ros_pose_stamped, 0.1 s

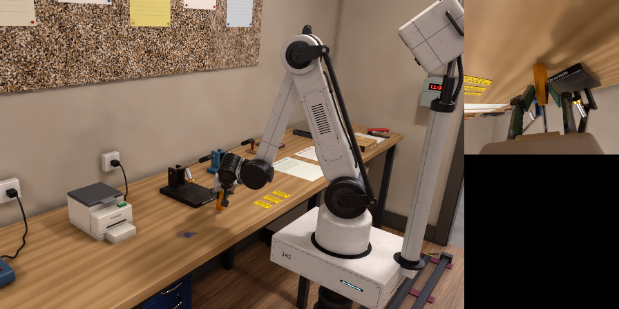R 44 -509 63, -42 -52 -74, 78 -62 -1, 29. Base. Camera 1157 442 751, -73 -59 -33, -64 77 4
pose: {position: {x: 0.0437, y: -0.5092, z: 0.0628}, orientation: {x: 0.841, y: 0.406, z: -0.323, w: 0.153}}
gripper: {position: 0.0290}
base: {forward: 0.0000, left: 0.0000, turn_left: 0.000}

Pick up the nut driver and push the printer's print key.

pose: {position: {x: 0.0437, y: -0.5092, z: 0.0748}, orientation: {x: 0.842, y: 0.405, z: -0.323, w: 0.153}}
gripper: {position: 0.0000}
base: {forward: -0.0002, left: 0.0000, turn_left: 0.000}
